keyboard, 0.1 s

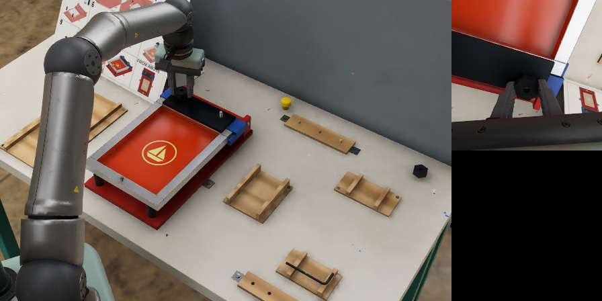R -105 1016 1213, 0 100 2, -97 0 23, 32. Base. Camera 1121, 0 71 70, 100 0 0

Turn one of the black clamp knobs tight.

> e2 z12
